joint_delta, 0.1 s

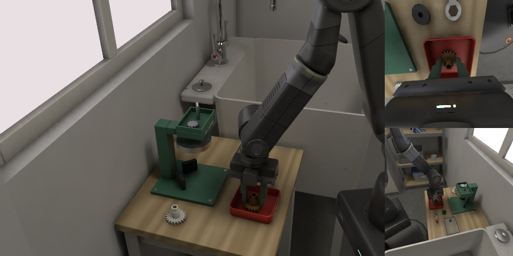R joints 7 34 115 0 31 107, 391 -109 32, 0 0 -100, -91 41 0, 36. Torso joints 344. Camera 544 700 761, -1 -85 -53, -100 5 -7

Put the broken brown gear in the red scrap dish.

R500498500500502500500
